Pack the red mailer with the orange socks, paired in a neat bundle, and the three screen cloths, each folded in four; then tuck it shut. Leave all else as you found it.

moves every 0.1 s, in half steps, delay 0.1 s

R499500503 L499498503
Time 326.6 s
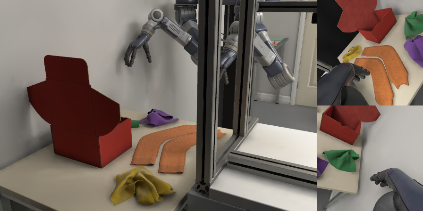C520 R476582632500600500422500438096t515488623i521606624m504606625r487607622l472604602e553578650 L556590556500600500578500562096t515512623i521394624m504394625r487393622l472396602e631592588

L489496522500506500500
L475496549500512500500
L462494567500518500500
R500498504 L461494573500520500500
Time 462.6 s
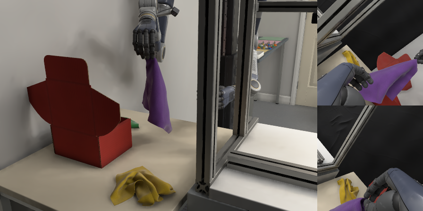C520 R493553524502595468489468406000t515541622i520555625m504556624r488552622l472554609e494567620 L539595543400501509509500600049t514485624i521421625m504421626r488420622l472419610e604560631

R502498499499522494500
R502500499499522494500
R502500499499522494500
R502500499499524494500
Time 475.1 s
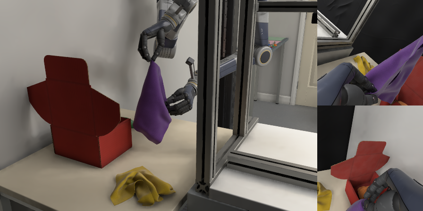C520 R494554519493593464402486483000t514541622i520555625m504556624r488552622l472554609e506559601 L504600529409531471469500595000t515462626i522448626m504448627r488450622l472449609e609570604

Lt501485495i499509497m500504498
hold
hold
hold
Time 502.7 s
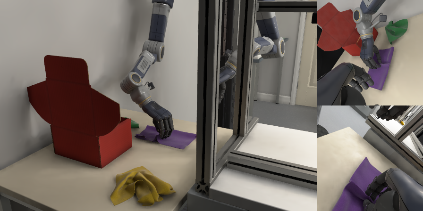C520 R502633537507600497588493453005t516540622i521560624m504560624r487557622l472559609e493566618 L550602543491600498596509526040t515480624i521426625m504425625r487425622l472423609e626564609

R501488502
R501482502m500499500
R500480500t500502500
R500478500m500499500
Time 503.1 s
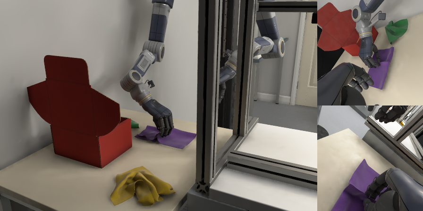C520 R503631537507600497588493453002t516541621i521557624m504559624r487556622l472558609e493566619 L550602543491600498596509526040t515480624i521426625m504425625r487425622l472423609e626564609

R499476503i500498500m500499500r500499500l500499500
R499470503t500503500i500497500
R501462502t500503499m500498499
R501458502501500502500t500504499i500496499r500498500l500498500
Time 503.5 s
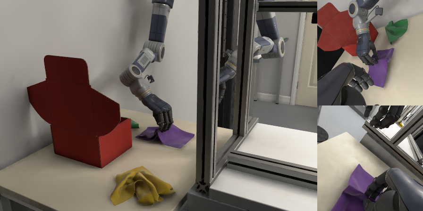C520 R502625536507600497588493453001t516542622i521557625m504558625r488556622l472557609e493567620 L550602543491600498596509526040t515480624i521426625m504425625r487425622l472423609e626564609

R501454502m500498500
R501452502501500502500
R501452502501500502500m500498500r500499500
R501452502501500502500t500505499i499496499
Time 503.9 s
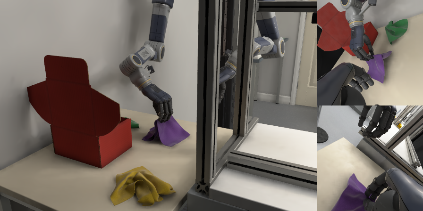C520 R502615537505600498588494453000t516542622i521557625m504557625r488554622l472556609e493567621 L550602543491600498596509526040t515480624i521426625m504425625r487425622l472423609e626564609

R501450502501500502500l501499500
R501452502501500502500t500505498m500498499r500499500
R498458501501500502500t500506498i500494498m500497499l500498500
R495464503501506502500t500505498i500495498r500499500
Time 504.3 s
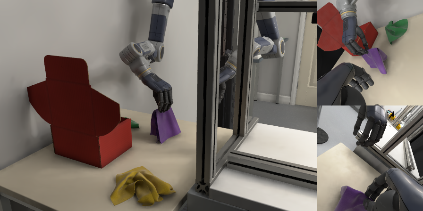C520 R502605537504600498588496453000t516542623i521557625m504557625r487553622l473555609e493566620 L550602543491600498596509526040t515480624i521426625m504425625r487425622l472423609e626564609

R489470504501520502500
R485476506500528500500
R483482507500530500500t500505499
R481484506500532500500i500495499
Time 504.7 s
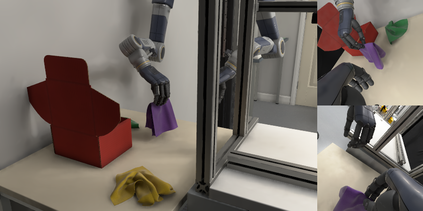C520 R500599537503600498580496440000t516542623i521557625m504556625r487552622l472554609e493567622 L550602543491600498596509526040t515480624i521426625m504425625r487425622l472423609e626564609

R481486506500530500500
R481484506500530500500t500504499r500499500
R481484506500530500500t499502499i499496499m500498500l500499500
R481484506500532500500t499501499i499497499m500499500
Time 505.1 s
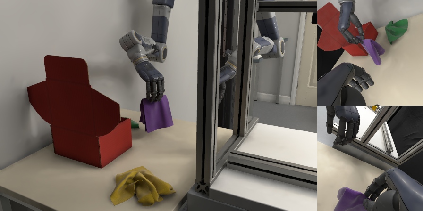C520 R495596538503600498564496423000t516542623i521556625m504556625r487552622l472553609e496569626 L550602543491600498596509526040t515480624i521426625m504425625r487425622l472423609e626564609

R482486505500532500500t499500500i500498499r500499500
R482486505500530500500
R481486506500530500500t500499500i500499500
R481484506500530500500t500499500
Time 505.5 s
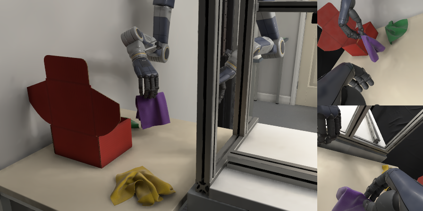C520 R491593539502600497544496410000t515540624i521555625m504556625r487551622l472553609e498570630 L550602543491600498596509526040t515480624i521426625m504425625r487425622l472423609e626564609

R482484508501530502500
R487488505499524503500
R495494503
R499498503500502500500
